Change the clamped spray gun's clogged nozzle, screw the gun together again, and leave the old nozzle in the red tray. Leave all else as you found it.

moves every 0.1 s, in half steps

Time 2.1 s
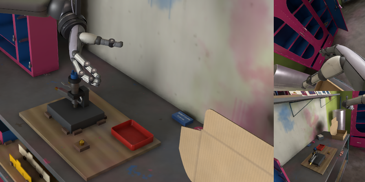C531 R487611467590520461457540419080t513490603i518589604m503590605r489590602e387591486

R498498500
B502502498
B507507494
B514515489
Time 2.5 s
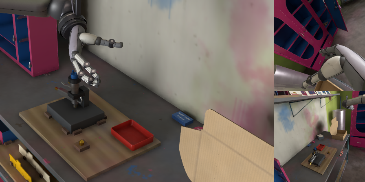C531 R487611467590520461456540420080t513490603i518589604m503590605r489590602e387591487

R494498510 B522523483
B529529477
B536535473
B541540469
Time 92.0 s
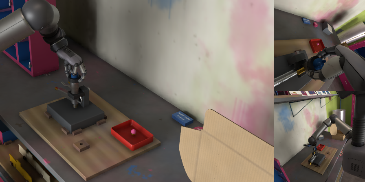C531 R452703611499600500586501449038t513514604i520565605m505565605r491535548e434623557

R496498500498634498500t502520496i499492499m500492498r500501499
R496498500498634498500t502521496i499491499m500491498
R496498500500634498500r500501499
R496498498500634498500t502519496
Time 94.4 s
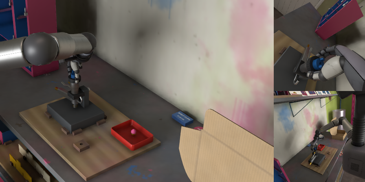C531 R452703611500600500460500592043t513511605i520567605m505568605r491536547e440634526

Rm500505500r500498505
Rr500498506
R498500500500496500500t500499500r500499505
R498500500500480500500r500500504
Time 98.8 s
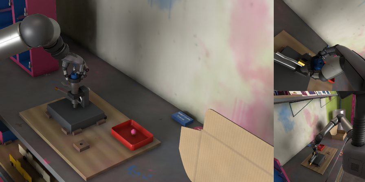C531 R452703611499600500594501533037t513514605i520564605m506564605r492534550e437624536

R498498500500636498500t500508499i499496500m500495499r500501498
R498498500498634498500t500508499m500496499
R496498500498634498500t501511499m500495499
R496498500498634498500t501515498i499494499m499493498r499501499
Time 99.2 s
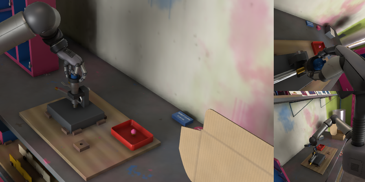C531 R452703611499600500591501458038t512513605i520563606m506564605r492535548e435624554

R496498500500634498500t502515497
R496498500500634498500
R496498500500634498500t502514498
R496498500500634500500
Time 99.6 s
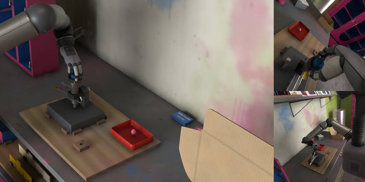C531 R452703611500600500535500406038t513514604i520564606m505565605r491536547e434629566

R494498500500632500500t502514498i499493499m500492498
R494498500500632500500
R496498500500632498500t501514498
R496498502500634498500
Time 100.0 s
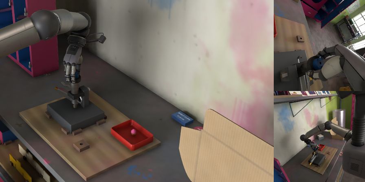C531 R452703611500600500470500405038t514514605i520564606m505564605r491536547e435636568

R496498502500634500500
R496498502500634500500
R496498502500634500500
R496500502498634500500e530516403
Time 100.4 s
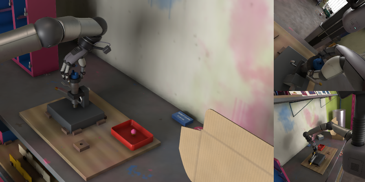C531 R452703611500600500408500461038t514514605i520564606m505564605r491536547e439639561

R496500502498634500500t499513498
R498500502500634500500e523518377
R498498502500634500500
R498500502500636500500e501502374
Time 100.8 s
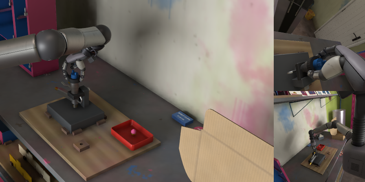C531 R452703611501600500407501536038t513514605i520564606m505564605r491536547e443641542

R498500502500632500500
R498500502502614500500
R498498502502588500500t500510498i500495499m500495499
R498498502502554502500t500503500i500498500m500498500
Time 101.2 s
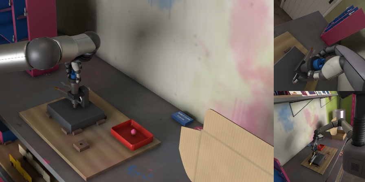C531 R452703611500600500449501586038t512513605i520563605m505564605r491536547e441638526

R500498502500528500500t501499500i500501500m500501500
R500500502500510500500t501498500i500503500m500502500
Rt501497500i499504500m500503500
Rt500496500i499504500m500504500
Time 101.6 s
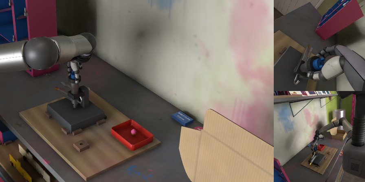C531 R452703611500600500460500592043t513511605i520566606m505567605r491536547e440637525

Rt500494500i500507500m500507500r500499504
hold
Rr500499505
R498498500500488500500t500499500r500499504
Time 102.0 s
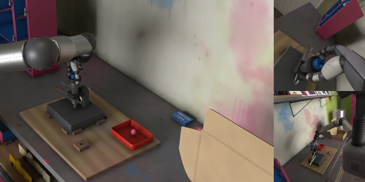C531 R452703611500600500460500592055t512505605i520573606m505573605r491535551e440637525

R498498500500468500500r501499504
R498498502500438500500
R498498502500406500500
R498498502500384500500
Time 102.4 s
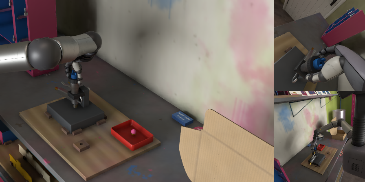C531 R452703611500600500441500581056t512505605i520573606m505573605r492534555e442640530

R496498502500370502500
R496498502500366502500
R496498502500366502500
R496498502500366502500
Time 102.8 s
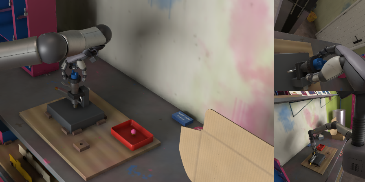C531 R452704611500600500401500512056t512505605i520573606m505573605r492534555e443643548

R496498500500366502500
R496496500500366500500
R496496500500366500500
R496496500500366500500e471466559
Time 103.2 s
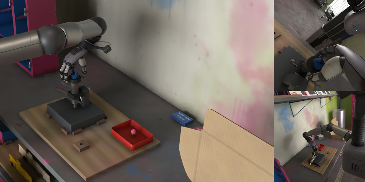C531 R452704611500600500420500440056t512505605i520573606m505573605r492534555e440644562

R498496500500366500500e467444549
R498496500498366500500e465430535
R498498498498366500500
R498498498498366500500
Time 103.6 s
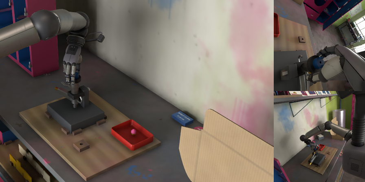C531 R452703611500600500485500401056t512505605i520573606m505573605r492534555e435634569

R498498498500366502500
R498498500500366502500
R496498500500366502500
R496498500500366500500
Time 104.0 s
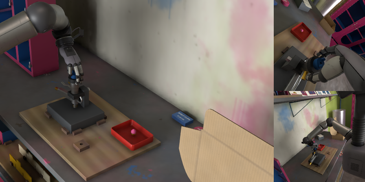C531 R452704611500600500558500418056t512505605i520573606m505574605r492534555e434627563

R496498500500366500500
R496498500500366500500
R496498500500368500500
R496498500500368500500
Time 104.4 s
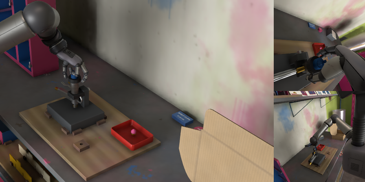C531 R452703611500600500598500482056t512505605i520573606m505574605r492534555e435622550

R496500500500366500500
R496500500500366500500
R496500500500366502500e501528390
R498498502500378500500t500508500i500493500m500492500
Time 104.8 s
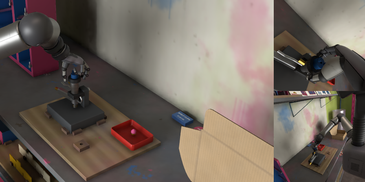C531 R452704611499600499584501555056t512505605i520573606m505574605r492534555e436624531

R498498502502398500500t500503500i500499500m500498500
R498496504502428498500t501515499i499493500m500493499r500500499
Rt500504500i500496500m500495500r499500500
Rt500504500
